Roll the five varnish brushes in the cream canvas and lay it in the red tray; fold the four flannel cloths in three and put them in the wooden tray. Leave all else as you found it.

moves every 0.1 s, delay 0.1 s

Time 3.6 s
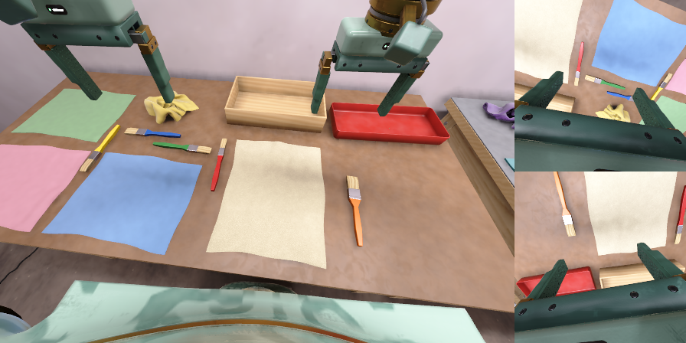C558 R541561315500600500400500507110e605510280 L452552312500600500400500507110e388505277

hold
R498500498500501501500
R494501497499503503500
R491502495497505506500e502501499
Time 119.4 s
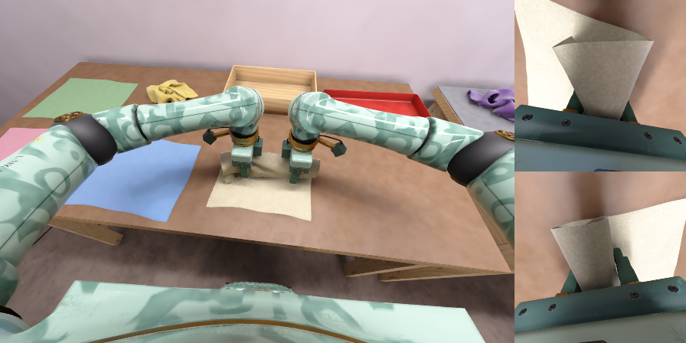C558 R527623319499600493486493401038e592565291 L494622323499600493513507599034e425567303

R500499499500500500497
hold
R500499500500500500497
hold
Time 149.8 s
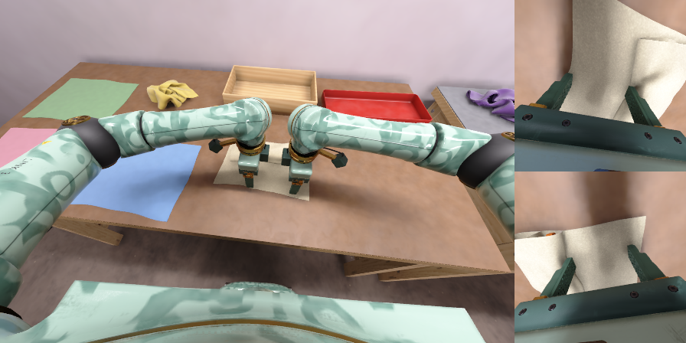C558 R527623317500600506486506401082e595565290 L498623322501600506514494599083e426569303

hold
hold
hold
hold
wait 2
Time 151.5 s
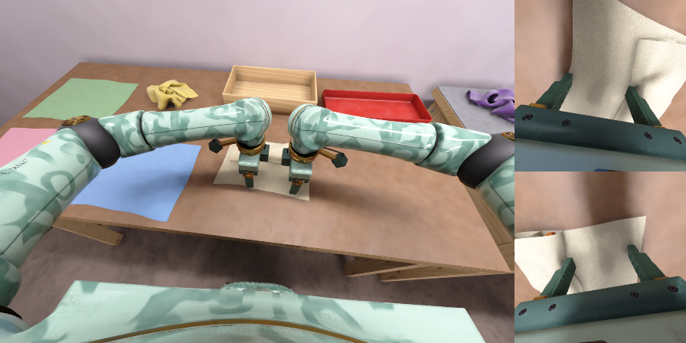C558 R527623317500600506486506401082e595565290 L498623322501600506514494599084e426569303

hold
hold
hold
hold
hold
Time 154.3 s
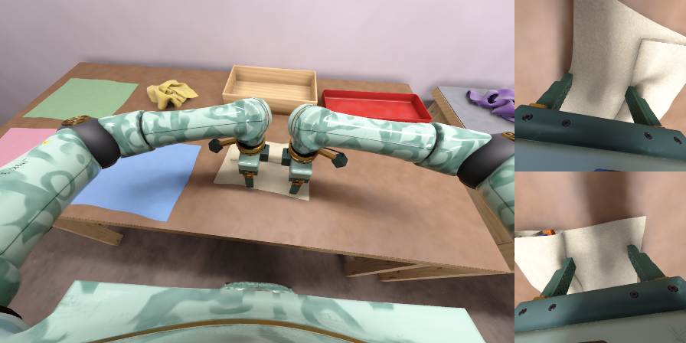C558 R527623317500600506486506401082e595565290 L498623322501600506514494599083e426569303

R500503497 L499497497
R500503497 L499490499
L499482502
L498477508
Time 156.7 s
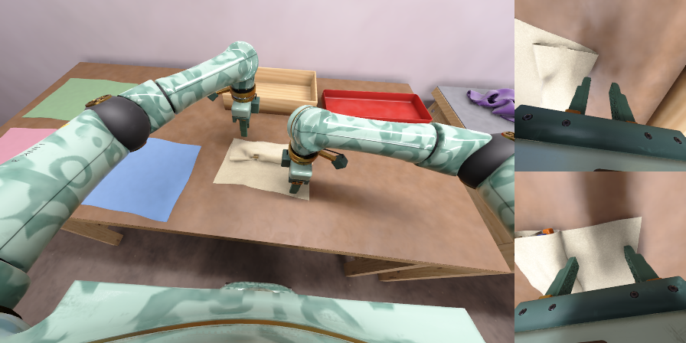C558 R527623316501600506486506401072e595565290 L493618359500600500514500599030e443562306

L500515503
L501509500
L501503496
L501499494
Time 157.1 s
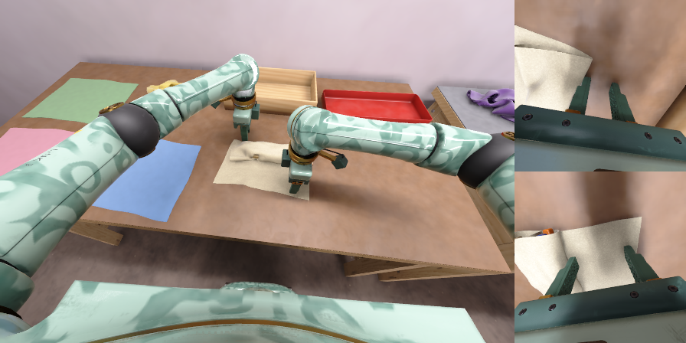C558 R527623316501600506486506401072e595565290 L493623360500600500514500599030e445564306

L501499494
L504500496
L505500498
L507500499
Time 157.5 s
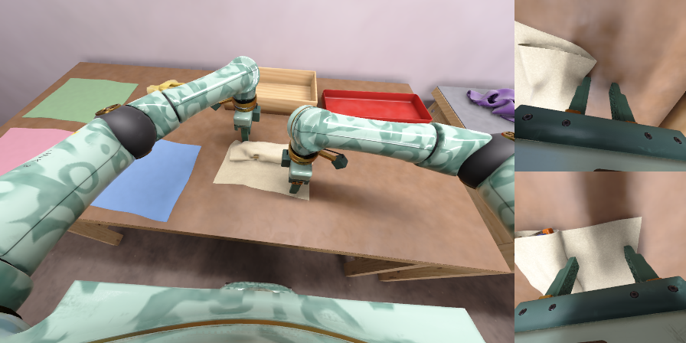C558 R527623316501600506486506401072e595565290 L494623358500600500514500599030e444565305

L507499499
L507499499
L506499499
L506500499
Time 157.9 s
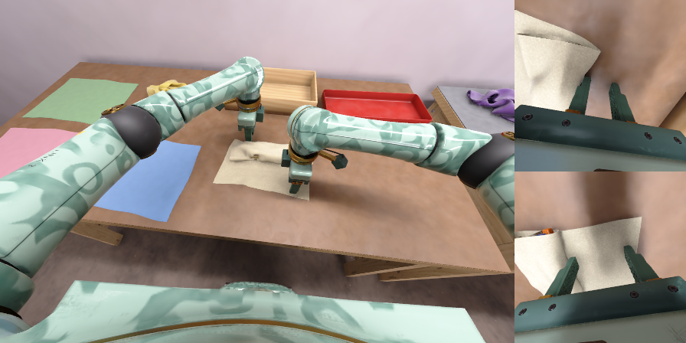C558 R527623316501600506486506401072e595565290 L497623358500600500514500599030e446564305

L506499500
L503496507
L498491515
L492480519
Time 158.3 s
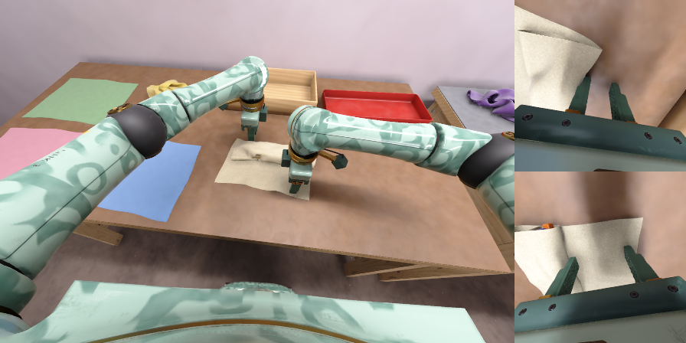C558 R527623316501600506486506401072e595565290 L498622360500600500514500599030e451562305

L488473519
L491479512500500500500
hold
L500499500
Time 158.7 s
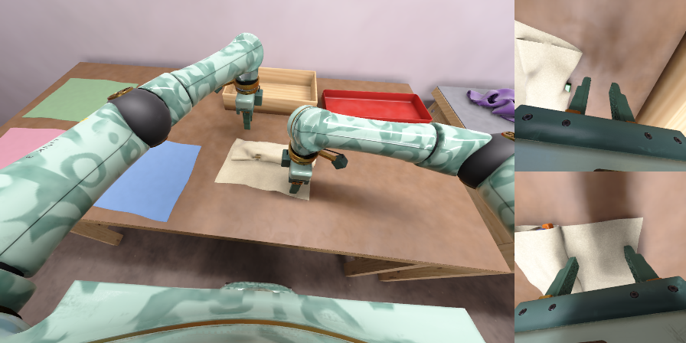C558 R527624316501600506486506401072e595565290 L495614366500600500514500599030e453557306

hold
L500499500500499500500
L500498499500493500500
L500497498500486500500
L499497497500483500500
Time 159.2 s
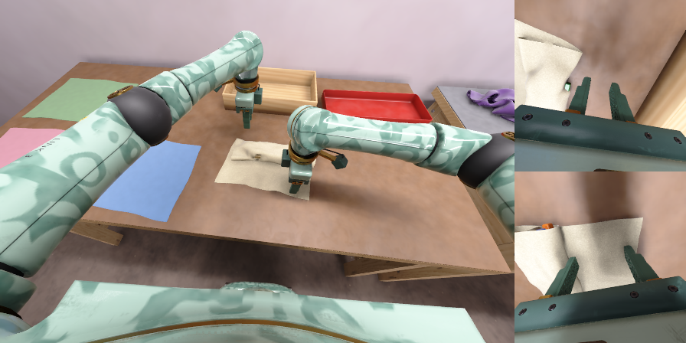C558 R527623316501600506486506401072e595565290 L495613366500600500507500600030e453557306

L499498497499482500500
L499499496499482500500
L500500496500482500497
L499500495500482499500
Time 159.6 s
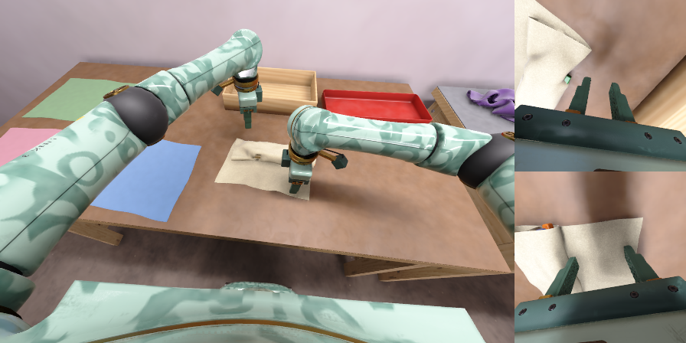C558 R527623316501600506486506401072e595565290 L494613365500600499481501598030e450558307

L499500495500482499500
L498500495499482500500
L499501495499482500500
L499501494499482500500
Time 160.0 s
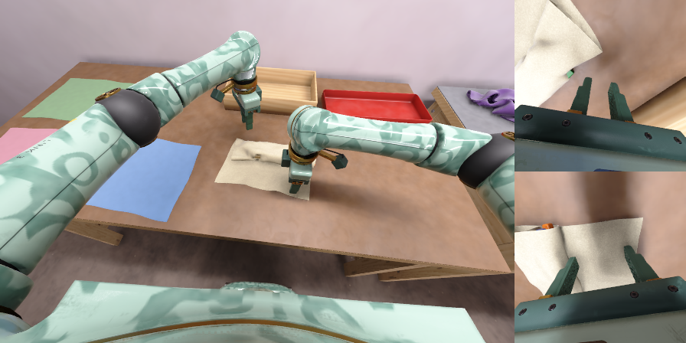C558 R527623316501600506486506401072e595565290 L494613363502600499459502591027e447558307

L499501494500483500500
L499501495500483500500
L499501495500482499500e491498501
L499502494499482499500e491498501
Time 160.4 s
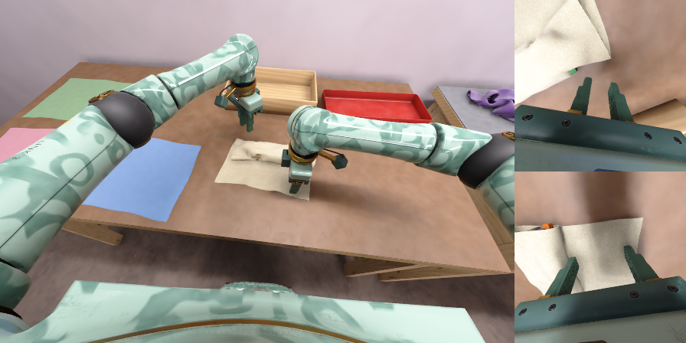C558 R527624316501600506486506401072e595565290 L494614361502600499435503576027e443559307

L499502494499482500497
L499503494499482500500
L499502495500482500500
L499503495500482499500
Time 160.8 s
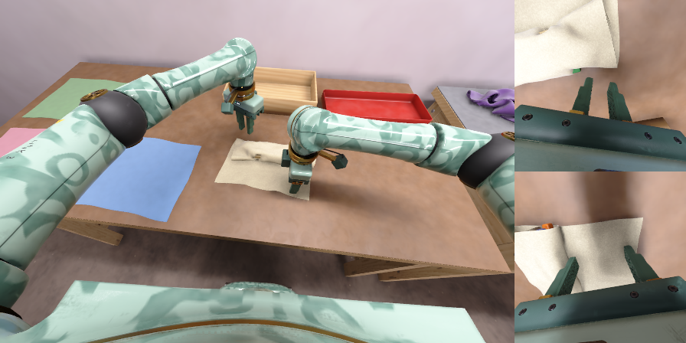C558 R527624316501600506486506401072e595565290 L493615358503600498417504556024e439559307

L499504494500483499500
L499505495499483500500
L499506495499483500500
L500508495499485500500
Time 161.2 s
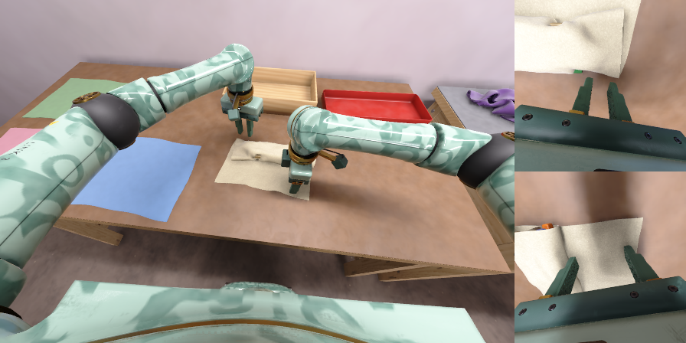C558 R527624316501600506486506401072e595565290 L493617356504600499406505533024e437560307

L499511496500489500500
L499512497500494500500
L499511498
L500508500
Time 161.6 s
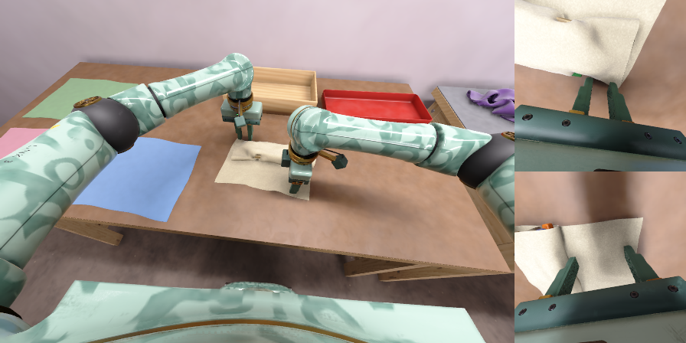C558 R527624316501600506486506401072e595565290 L492622355505600499402505520024e436563306

L500506500500500500506
hold
hold
hold
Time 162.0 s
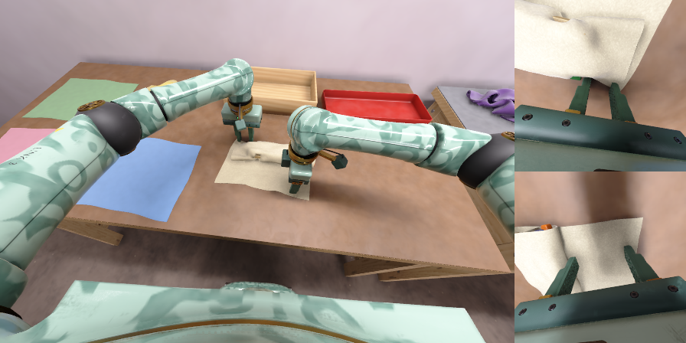C558 R527624316501600506486506401072e595565290 L492623355505600499402505520030e437563306

L500502500500500500506
hold
L499502500500501500506
hold
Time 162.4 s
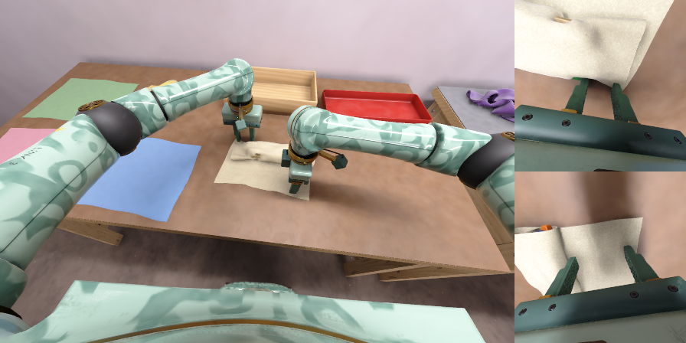C558 R527624317501600506486506401072e595565290 L493623355505600499402505519041e437563306

L500502499500500499507
hold
L500502499500500499507
hold
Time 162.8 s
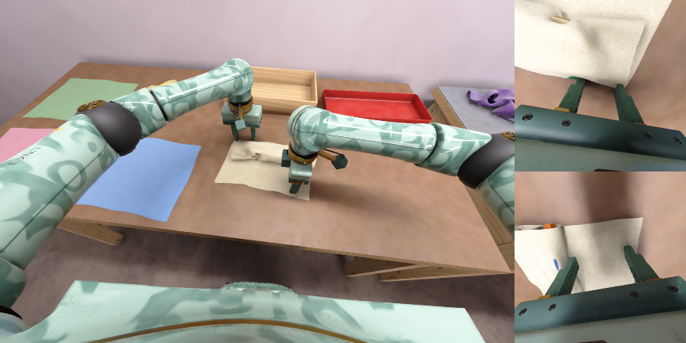C558 R527624316501600506486506401072e595565290 L492623355505600499402505520047e436563306

hold
hold
L500497499499500500497
L501492499500499500490
L502492498500495500500
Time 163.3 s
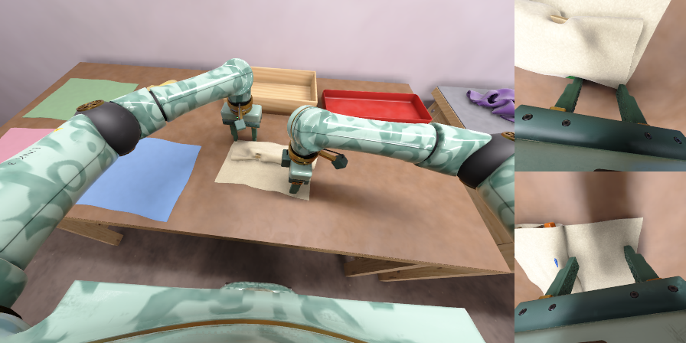C558 R527624316501600506486506401072e595565290 L492622355505600499402505519043e436562306

L503496497500489500490
L503499497500486500493
L504500497500486500497
L503500496500486500500
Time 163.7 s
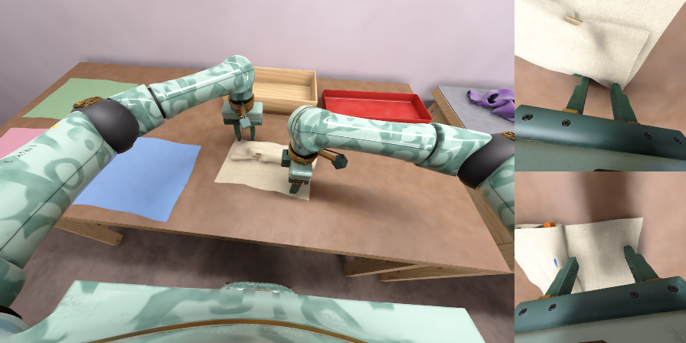C558 R527624316501600506486506401072e595565290 L494621354505600500400505504036e436562306

L504501496500487500500
L502504498500491500500
L501507499
L500508499
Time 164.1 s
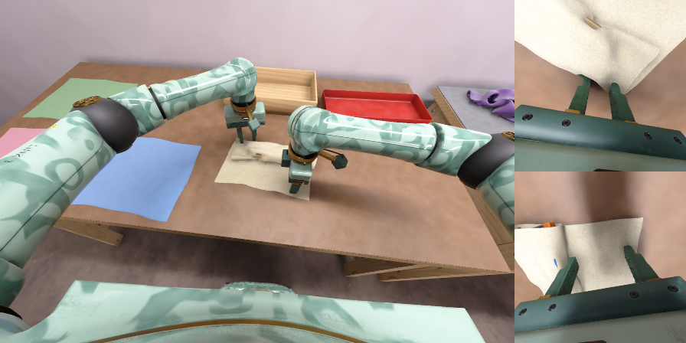C558 R527624316501600506486506401072e595565290 L495622353505600500401505489030e436562306

L500510499500500500505
L501510500
L502510500500500501505
L503509500
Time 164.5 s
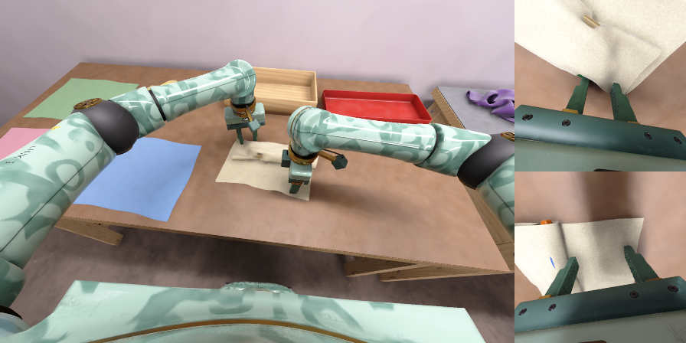C558 R527624317501600507486507401072e595565290 L495622353507600501401507488040e436563307

L502509500500501502506
L504509500
L503509499500500502506
L504509499
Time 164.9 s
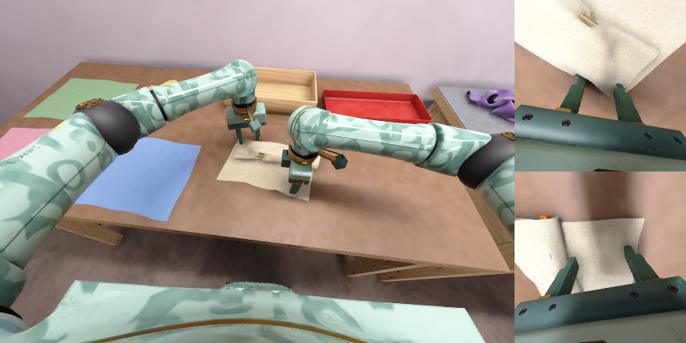C558 R527624317501600506486506401072e595565290 L496622353507600501401507489045e436563307

L503509500
hold
hold
hold
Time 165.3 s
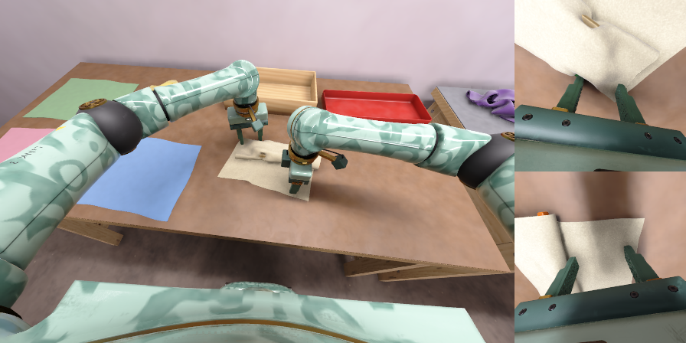C558 R527624317501600506486506401072e595565290 L497622353507600501401507489050e437563307

hold
hold
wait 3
L500507499
L500501499
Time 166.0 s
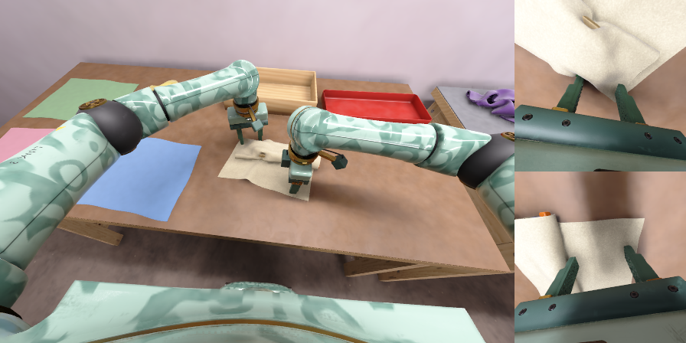C558 R527624317501600506486506401072e595565290 L497622353507600501401507489050e437563307

L499493500499500502484
L496484500
L493479500
L494486500
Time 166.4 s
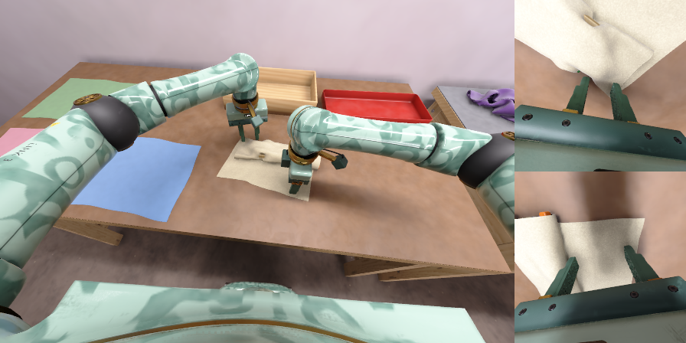C558 R526624316501600506486506401072e595565290 L496617353506600500401506489034e436560307

hold
hold
hold
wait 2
L501504500500501501500
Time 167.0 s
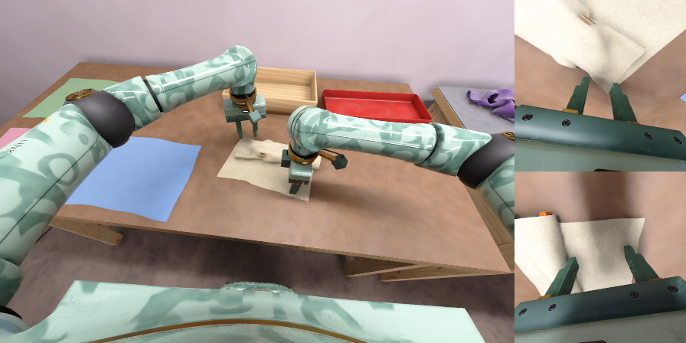C558 R526624316501600506486506401072e595565290 L495616353505600500401505489034e435559307

L502508501
L502511501500502500500
L502510502
L503510502500502500500
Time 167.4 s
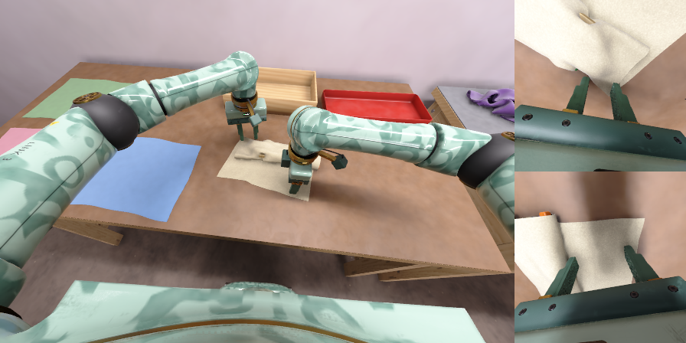C558 R526624316501600506486506401072e595565290 L496619354505600500401505491034e437560307

L503509501500501501506
L503507498
L504504497
L504504497
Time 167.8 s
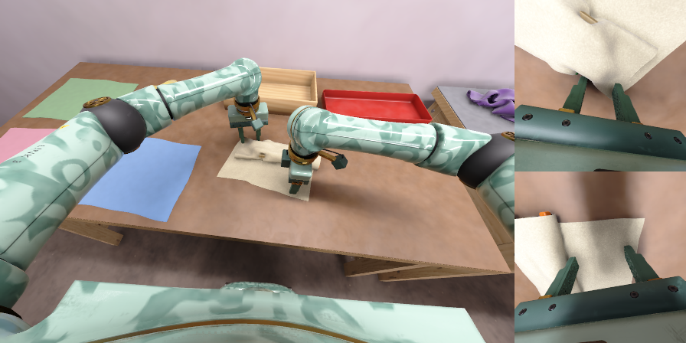C558 R527624316501600506486506401072e595565290 L497622353504600500400504492040e439562306

L503506498500501500505
L500505499
L499504499500500500505
L498504500
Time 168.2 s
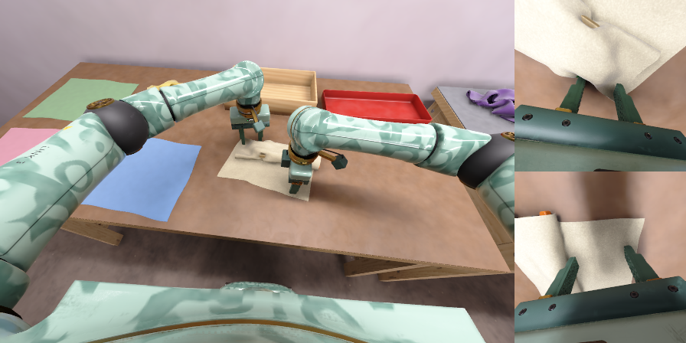C558 R526624316501600506486506401072e595565290 L498623353504600500400504492050e440563306

L497504500500500499505
L497504499
L497504499500500499506
L497504499
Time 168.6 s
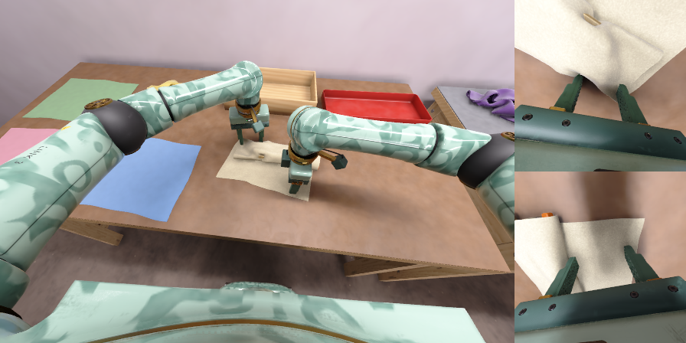C558 R526624316501600506486506401072e595565290 L497623353504600501400504493060e439563306

L496504500
L497504500
hold
hold
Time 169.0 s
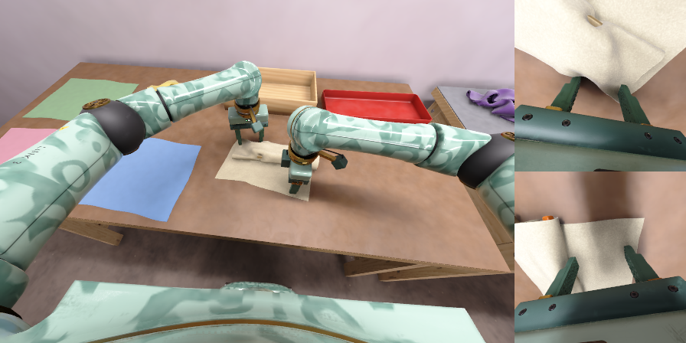C558 R526624316501600506486506401072e595565290 L497623353504600501400504492060e439563306

L498498502
L498491505
L497482507
L496476506
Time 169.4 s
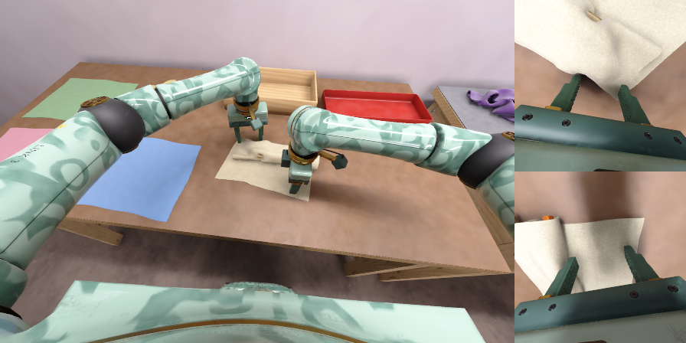C558 R527624316501600506486506401072e595565290 L496621354504600500400504492060e439562306

L496483504
L498493502
L500499500
hold
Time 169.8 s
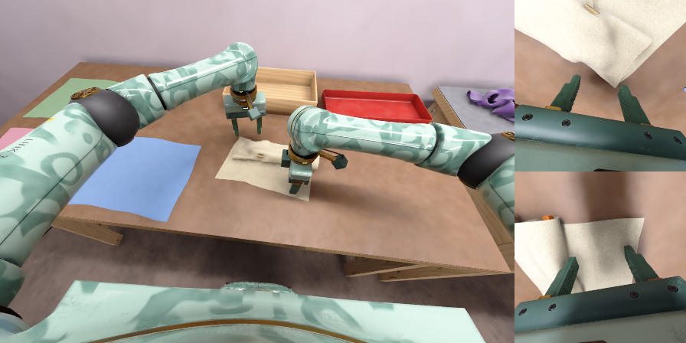C558 R526624316501600506486506401072e595565290 L495615355504600501400504492060e438558307

R501502500501500500494 L500499499
R501499499 L501495499500505500500
R501494498 L502490498500511500500
R501486499 L503489496500515500500
R502479502 L503491496500517500500
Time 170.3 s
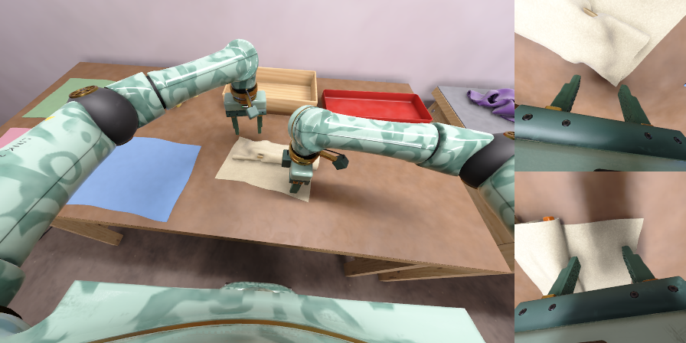C558 R527622316501600506486506401066e596563290 L496612355504600500400504503060e437557307

R506476509500502500500 L503494495500519501500
R511477515498503500507 L504496495500519501503
R516481520497504500500 L505496495501519500500
R518487523497505500513 L505497494500519500500
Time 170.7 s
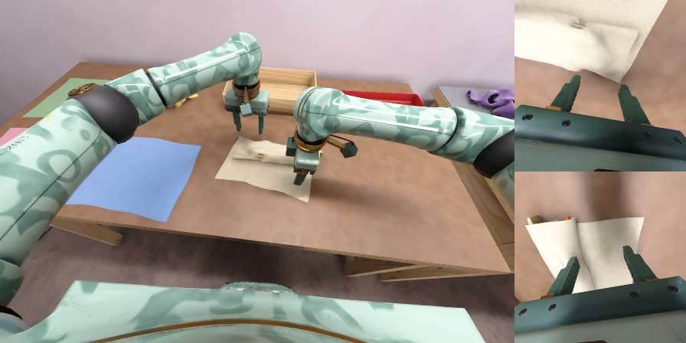C558 R530613320501600505484505401073e598557291 L497610353503600499404503529063e438557307

R519493525497505500500 L504497494500519500500
R519498526497504501512 L505498494500518500505
R516502524 L505498495501518500500
R513503519499501500500 L505499494500519500504
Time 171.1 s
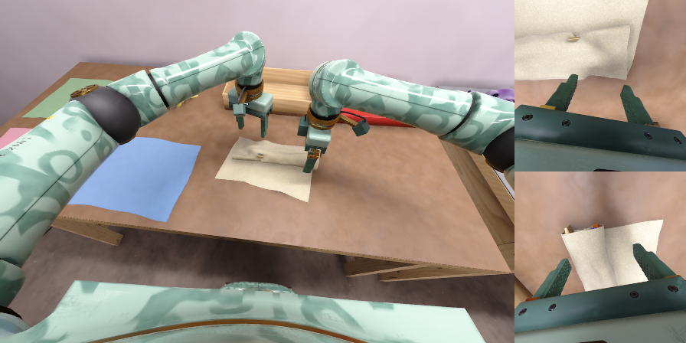C558 R537610330500600501478501402098e599555290 L499609351503600499414503551068e439557307

R507502511 L505499494500519501500
L506499494500519501503
L506499494500519500500
L505499494500519500503
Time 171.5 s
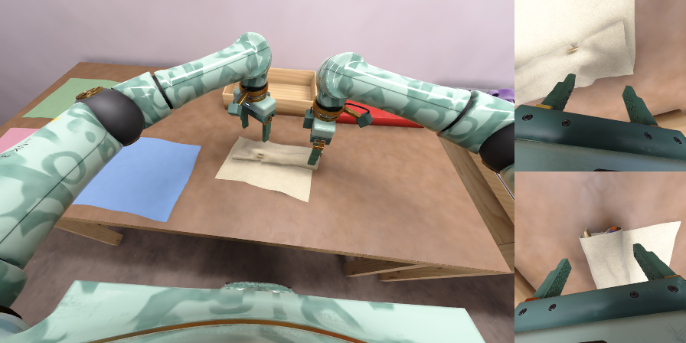C558 R540611335500600500477500403098e598556291 L502609348502600499434502575075e441559307

L505500494501518500500
L506500494501518500503
L506500494500519500500
L506500495500519500504
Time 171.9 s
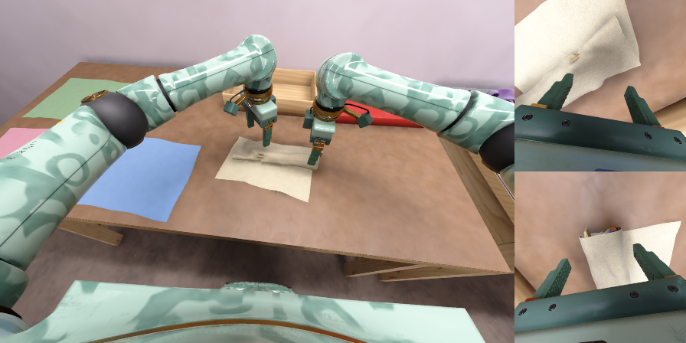C558 R540611335500600500477500403098e598556291 L504609346502600499457501590081e442560307

L506501495500519500500
L506501495500518500503
L506501495501518501500
L507501495501519501505
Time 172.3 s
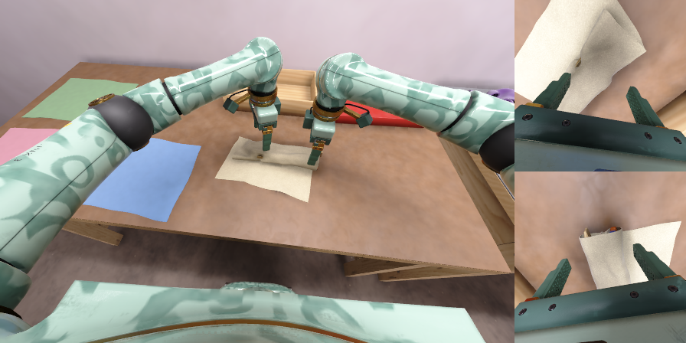C558 R540611335500600500477500403098e598556291 L506609344501600499483501598088e444561306

L507502495500519500500
L507502496500519500505
L507502497500519500500
L507502497500517500500
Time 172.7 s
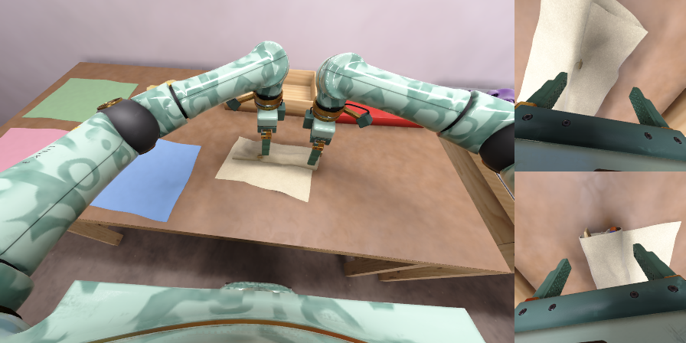C558 R540611335500600500477500403098e598556291 L509610343500600500511500599098e447563306

L504502498500511500500
L501501499
hold
hold
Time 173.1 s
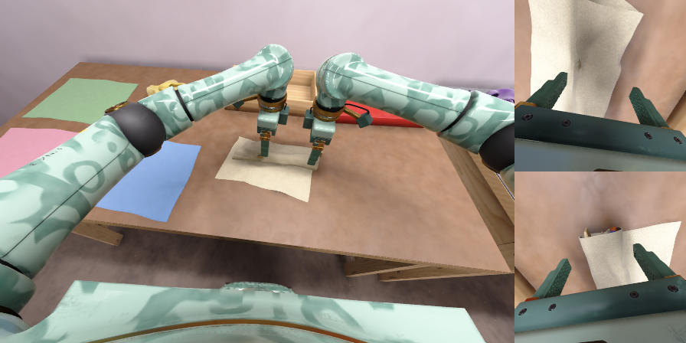C558 R540611335500600500477500403098e598556291 L511611342500600500524500597098e448563305

hold
hold
L499499499
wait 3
R499506498 L500506499
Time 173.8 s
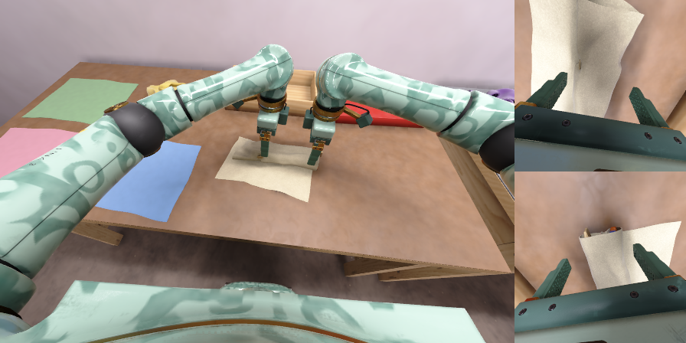C558 R540611335500600500477500403098e598556291 L511611342500600500524500597098e447563305

R498513498e498512498 L501513498
R497520498 L501520497
R497523498 L501523497
R497521497 L500521496
